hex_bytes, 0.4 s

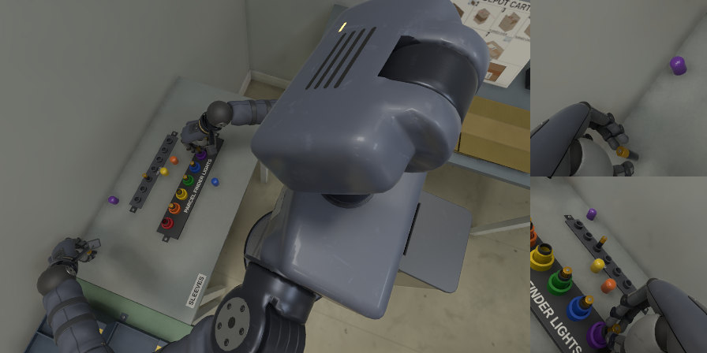R -230 845 407, 0 100 0, -100 0 2, 4, tips 15 36 124, 25 54 125, 6 55 125, -10 43 56, -22 42 51. L -554 870 60, 0 100 0, 75 0 -66, 22, tips 15 -28 125, 24 -65 126, 6 -65 126, -10 -40 66, -21 -39 59. Base. Camera 1777, 0 94 34, 100 0 0

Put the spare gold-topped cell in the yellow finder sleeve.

7FF80181B800800800FFF800800800800800800800800800800800800800800800800800800800800800DAF8027B480080184C80080084F7FF800800800800800800800800800
